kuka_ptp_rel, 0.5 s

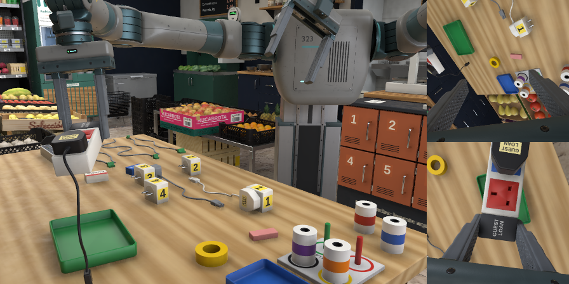R joints 98 58 -91 64 -83 89 -2, 698 -555 207, 12 11 -99, 15 -98 -9, 55. L joints 109 9 -84 117 -105 78 -43, 516 -157 330, 46 -38 -80, -27 80 -54, 105. Torso joints 713. Camera 1394 -271 364, -97 -6 -23, -6 100 0

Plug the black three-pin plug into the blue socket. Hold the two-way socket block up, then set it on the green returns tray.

R: PTP_REL {A1 -11.63, A2 4.87, A3 1.55, A4 3.80, A5 0.61, A6 -15.08, A7 -18.52}
R: GRIP(45.3)
L: PTP_REL {A1 -0.03, A2 0.05, A3 -0.01, A4 0.00, A5 -0.01, A6 -0.03, A7 -0.04}
